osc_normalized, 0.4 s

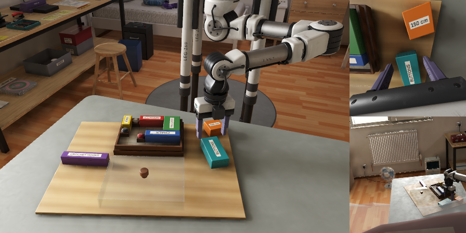R 605 33 69, 1 0 -100, -47 88 -1, 71. Base. Camera 1329 92 613, -80 -20 -56, -24 97 1

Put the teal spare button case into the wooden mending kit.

[0.010, -0.001, -0.024, -0.003, -0.004, -0.011, -0.28, 0.000, 0.000, 0.000]
